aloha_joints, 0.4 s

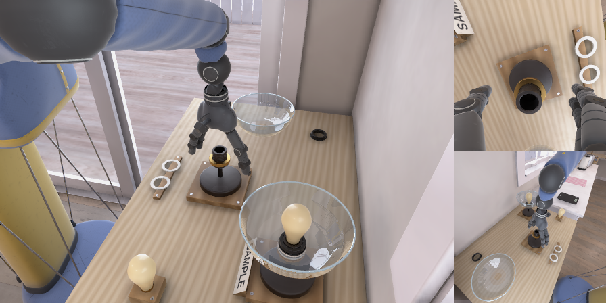R joints 109 33 -117 118 -69 5 25, 665 -130 111, 3 -1 -100, -84 53 -3, 152, tips 0 -87 178, 15 90 179, -15 90 179. Torso joints 725. Base. Camera 743 -850 713, -6 78 -63, 100 7 -1
[1.900, 0.568, -2.037, 2.064, -1.200, 0.080, 0.445, 1.00, 0.000, -0.087, 0.178, 0.015, 0.090, 0.179, -0.015, 0.090, 0.179, 0.725, 0.000, 0.000, 0.000]

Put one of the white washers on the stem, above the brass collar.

[1.904, 0.569, -2.034, 2.065, -1.203, 0.085, 0.446, 0.89, 0.000, -0.079, 0.177, 0.015, 0.078, 0.178, -0.015, 0.078, 0.179, 0.725, 0.000, 0.000, 0.000]
